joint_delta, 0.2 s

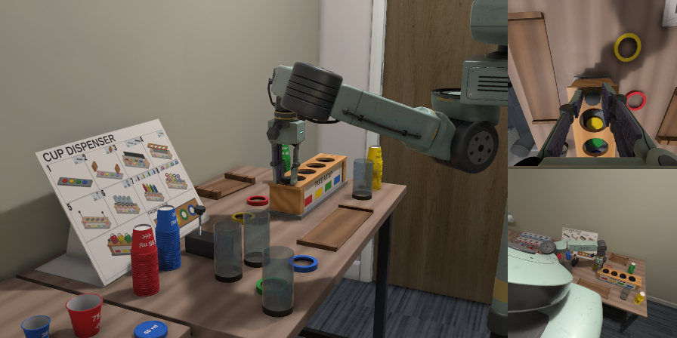R joints -50 110 86 116 71 85 -150, 651 -78 113, 0 0 -100, 100 -9 0, 32. Torso joints 618. Base. Camera 125 1189 507, 42 -87 -26, -90 -44 -1

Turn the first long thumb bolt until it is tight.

R500517510499489484384482 B500500500
